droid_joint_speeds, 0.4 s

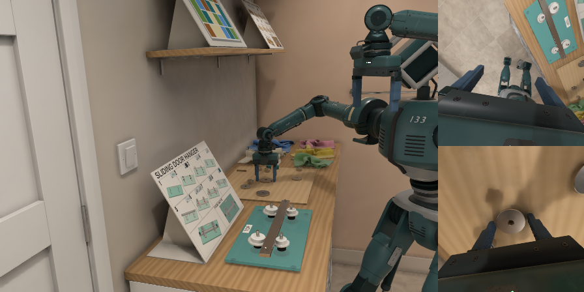R joints 61 101 -81 99 -87 69 -50, 300 -565 20, 1 1 -100, -75 66 0, 68. L joints 156 25 -123 83 -35 102 -135, 389 148 434, 0 0 -100, 0 -100 0, 110. Torso joints 382. Base. Camera 1125 869 570, -38 -90 -23, -92 40 -5

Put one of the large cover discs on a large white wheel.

[0.00, 0.00, 0.00, 0.00, 0.00, 0.00, 0.00, 0.57, 0.00, 0.00, 0.00, 0.00, 0.00, 0.00, 0.00, 0.00, 0.000, 0.000, 0.000, 0.000]
